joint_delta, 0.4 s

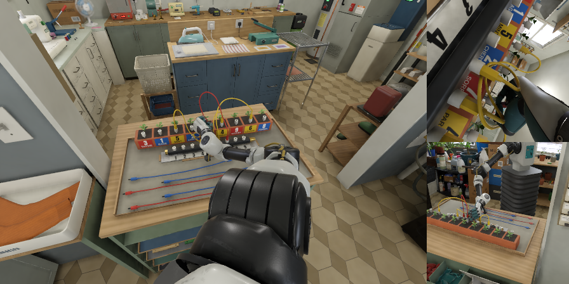R joints -19 54 68 -56 -37 48, 344 -733 116, 0 -98 -22, 100 0 1, 0, tips 13 38 105, 20 51 107, 7 45 63, -10 44 56, -22 42 50. Torso joints 438. Base. Head -66 45. Camera 24 -82 703, 28 -64 -71, -92 -40 0

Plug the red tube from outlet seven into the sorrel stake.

R490508509505493501501t505509496i501491495m500499500r500500500l500500500 B500500500
